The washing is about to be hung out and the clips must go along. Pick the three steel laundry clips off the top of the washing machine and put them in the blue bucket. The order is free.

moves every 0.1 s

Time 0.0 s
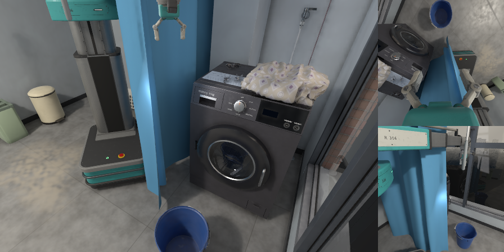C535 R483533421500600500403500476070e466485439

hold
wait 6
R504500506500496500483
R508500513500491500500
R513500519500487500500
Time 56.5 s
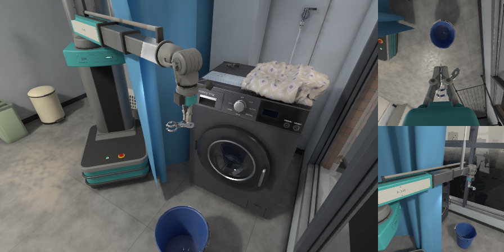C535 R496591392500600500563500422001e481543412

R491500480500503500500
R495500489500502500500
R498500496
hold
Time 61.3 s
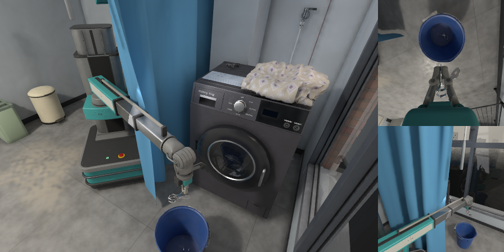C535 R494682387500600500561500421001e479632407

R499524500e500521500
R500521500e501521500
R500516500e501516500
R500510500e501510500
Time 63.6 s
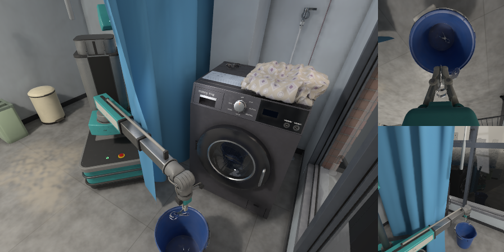C535 R494715387500600500561500421001e479666407

R500529500e500522500
R500528500e500522500
R500529500e500522500
R500527500e500521500
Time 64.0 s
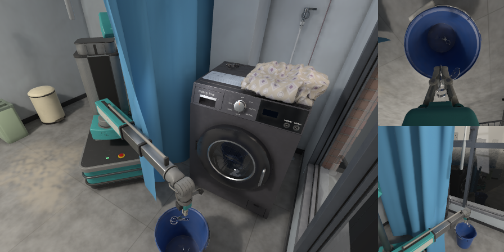C535 R494725387500600500561500421001e479676407

R500528501e500521500
R500527501e500522500
R500527500e501521500
R500527500e501521499
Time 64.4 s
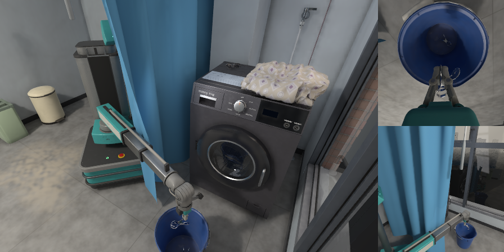C535 R494735387500600500561500421001e479686407

R500525500e500522500
R500520500e500520500
R500512500e500513500
R500504500e500504500
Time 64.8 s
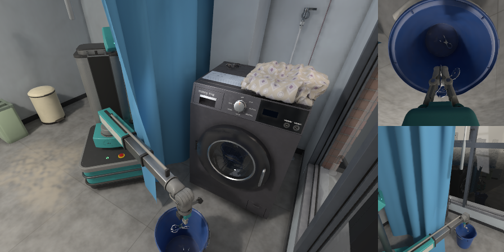C535 R494743387500600500561500421001e479694407

hold
hold
hold
R500500500500500500536
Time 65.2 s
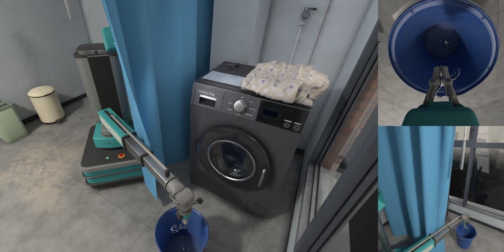C535 R494743387500600500561500421001e479694407

hold
hold
hold
hold
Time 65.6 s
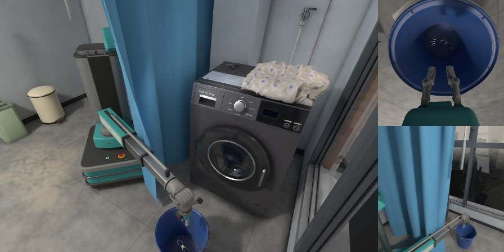C535 R494743387500600500561500421021e479694407

hold
hold
hold
hold
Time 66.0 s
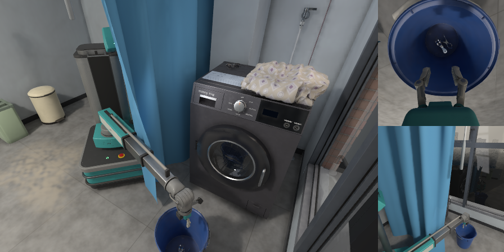C535 R494743387500600500561500421042e479694407

hold
R500499500
R500497500
R500494500e500495500
R500491500e500491500
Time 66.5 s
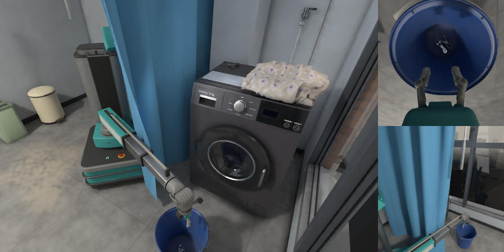C535 R494742387500600500561500421042e479693407

R500487500e500488500
R500484500e500484500
R500481500e500482500
R500479500e500480500
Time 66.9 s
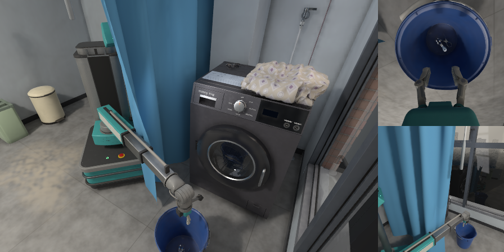C535 R494735387500600500561500421042e479686407

R500476500e500479500
R500473500e500478500
R500472500e500478500
R500471500e500478500
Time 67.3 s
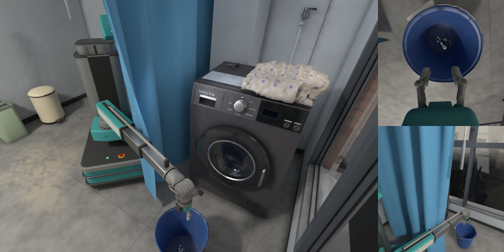C535 R494727387500600500561500421042e479677407

R500472500e500479500
R500471500e500478500
R500472500e500478500
R500471500e500478500
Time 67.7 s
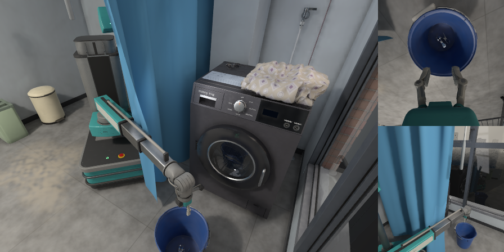C535 R494717387500600500561500421042e479667407

R500471500e500478500
R500471500e500479500
R500471500e500478500
R500471500e500479500
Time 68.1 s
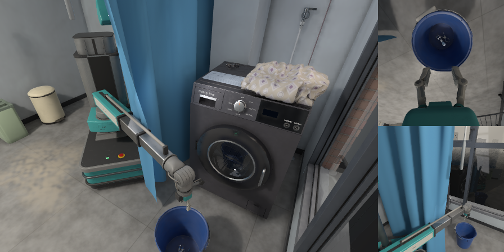C535 R494705387500600500561500421042e479657407

R500470500e500478500
R499472500e500478500
R499472500e500479500
R500471500e501478500
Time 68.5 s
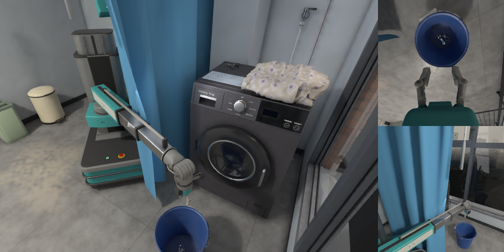C535 R494695387500600500561500421042e479647407

R500471500e501478500
R500472500e501479500
R500472500e501478500
R500472500e501478500
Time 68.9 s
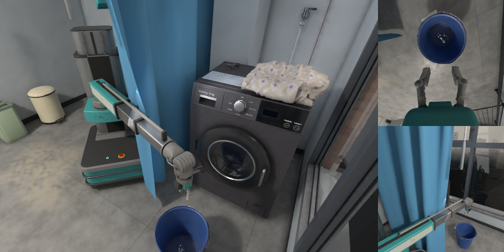C535 R494685387500600500561500421042e479637407

R500472500e501478500
R500472500e501479500
R500471500e501478500
R500471500e501478500
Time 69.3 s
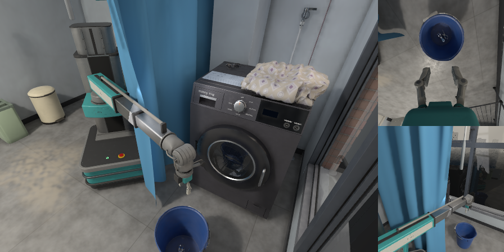C535 R494677387500600500561500421042e479627407

R500472501e501478500
R500472501e501479500
R500472500e501478500
R500471500e501478499
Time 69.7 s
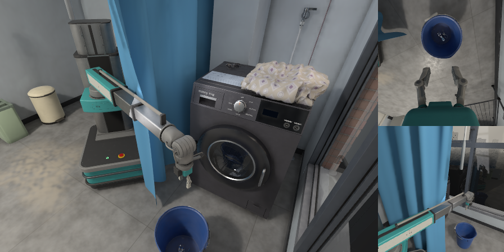C535 R494665387500600500561500421042e479617407

R500472500e501479500
R500471500e501478500
R500471500e501478500
R500471500e500479500
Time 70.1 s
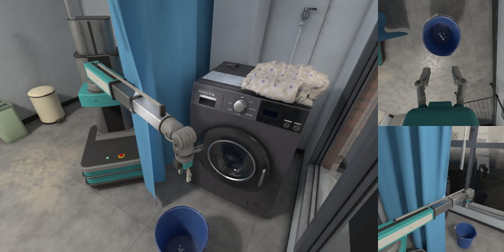C535 R494655387500600500561500421042e479607407

R500473500e500478500
R500476500e500479500
R500480500e500480500
R500485500e500485500
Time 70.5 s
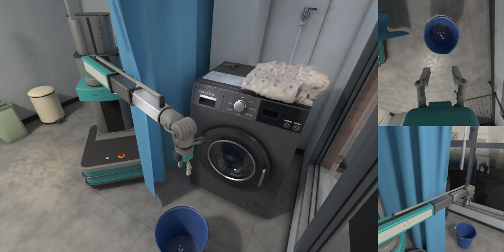C535 R494647387500600500561500421042e479597407

R500491500e500491500
R500495500e500495500
hold
hold
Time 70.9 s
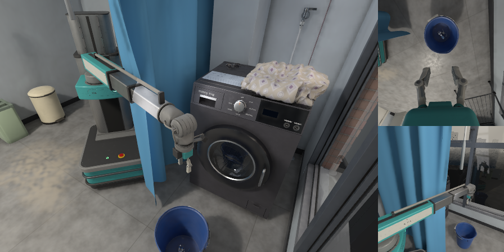C535 R494643387500600500561500421042e479594407

hold
R500499500
R500496500
R500492500e500492500
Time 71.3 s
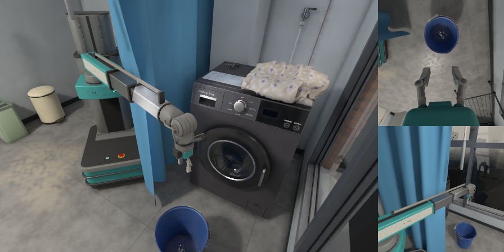C535 R494642387500600500561500421042e479594407

R500487500e500487500
R500481500e500482500
R499476500e500479500
R499473500e500478500
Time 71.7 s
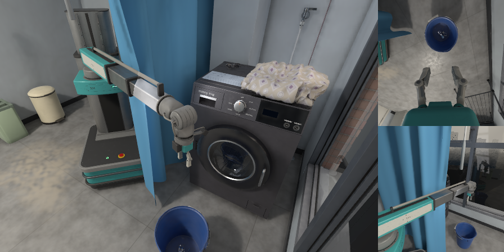C535 R494634387500600500561500421042e479586407

R500472500e501478500
R500472500e501479500
R500471500e501479500
R500471500e501478500
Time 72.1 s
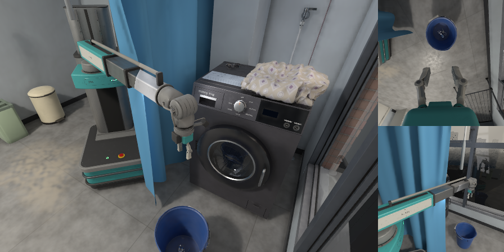C535 R494624387500600500561500421042e479576407

R500472500e501479500
R500472501e501479500
R500471501e501479500
R500471500e501479500
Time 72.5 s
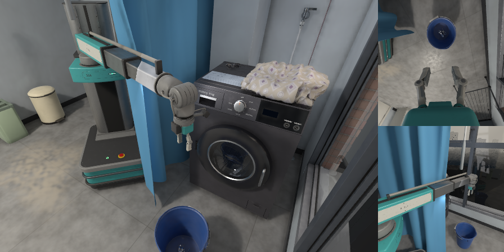C535 R494614387500600500561500421042e479566407

R500471500e501478499
R500472500e501478500
R500471500e501479500
R500472500e501478500
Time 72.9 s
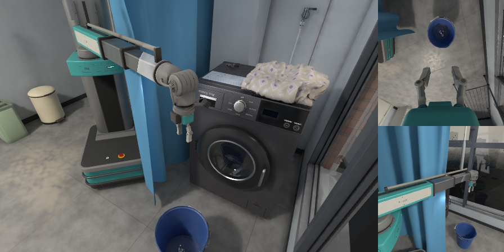C535 R494604387500600500561500421042e479556407

R500472500e500478500
R500472500e500478500
R500474500e500478500
R500479500e500479500
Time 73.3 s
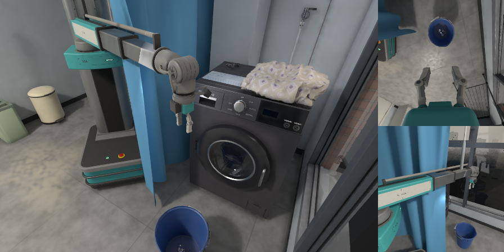C535 R494595387500600500561500421042e479546407

R500486500e500486500
R500494500e500494500
hold
hold
hold
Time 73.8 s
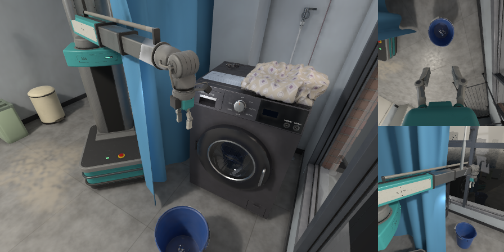C535 R494591387500600500561500421042e479543407

R504500512500501500510
R510500525
R516500539500502500500
R519500546
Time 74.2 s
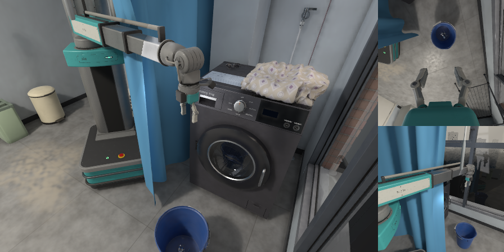C535 R499592400500600500559500419052e482543416

R520499550500502500500
R520499550500503500500
R520500550
R521500550500502500500
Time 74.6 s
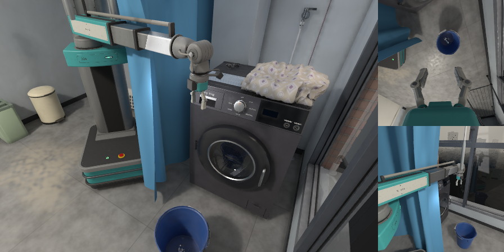C535 R508591422500600500557500418052e489543437

R520500550500503500500
R520500550
R521500550501502500500
R521500549501503500500
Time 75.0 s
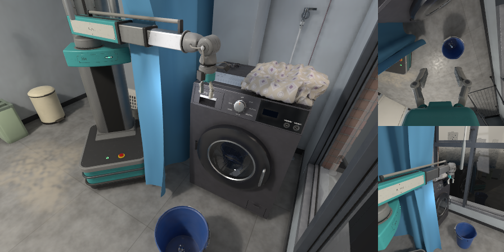C535 R518591444500600500553500415052e497543456

R520500550
R520500550500502499500
R520500550500503499500
R521500551
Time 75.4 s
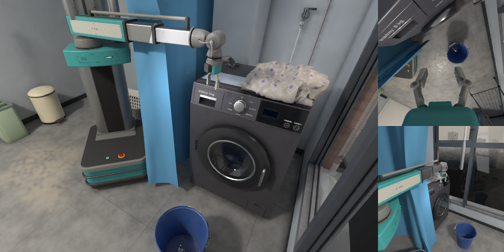C535 R527591466500600499550499414052e504543476

R521500551501502500500
R520500550501502500500
R520500550501502500500
R520500550500503500500
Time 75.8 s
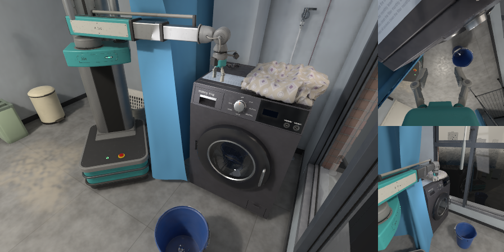C535 R536591489500600500547500412052e512543495

R521500550500503500500
R521500550
R520500550501502500500
R520500550501503500500
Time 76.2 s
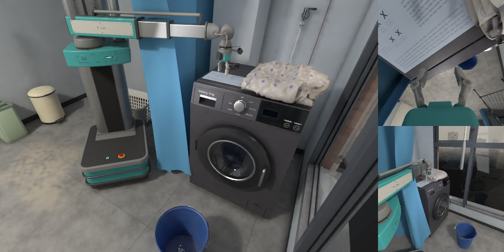C535 R544591508500600500545500410052e520543515

R520500549500502499500
R521500550500502499500
R521500550501502500500
R520500549501502500500
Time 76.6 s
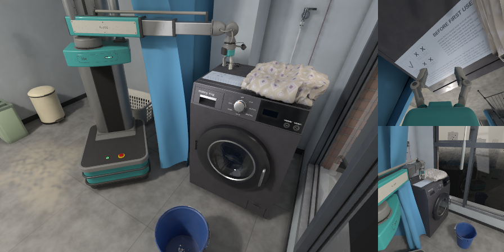C535 R554591533500600500541500409052e529543534

R520500550500503500500
R520500550
R521500550501502500500
R520500550501503500500
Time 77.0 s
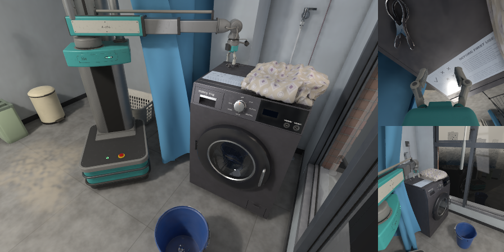C535 R564591555500600500537500407052e538543553

R520500550
R520500549500502499500
R517500541500502499500
R513500532
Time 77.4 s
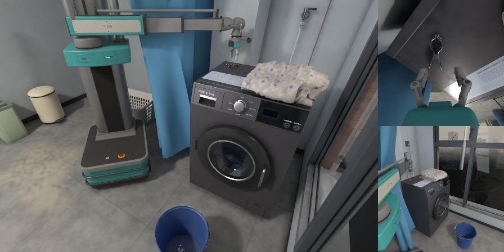C535 R572591574500600499535499406052e546543572

R508500521501501500500
R505500512
R502500504
hold
